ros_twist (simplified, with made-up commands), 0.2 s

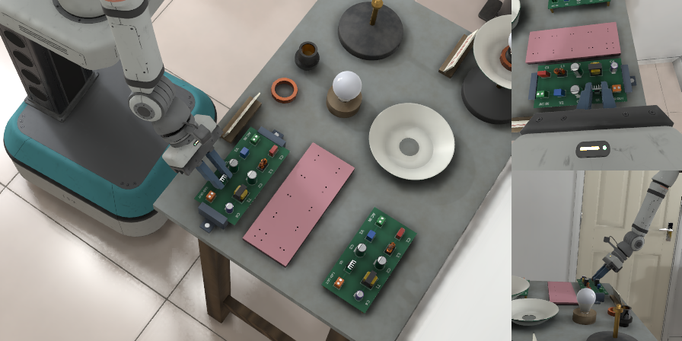R 516 -227 852, 66 -5 -75, -8 -100 -1, 17. Camera 883 -785 2357, -19 37 -91, 87 50 2

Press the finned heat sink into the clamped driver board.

twist: {linear: {x: 0.009, y: -0.001, z: -0.045}, angular: {x: 0.00, y: 0.00, z: 0.00}}
gripper: {position: 0.000}
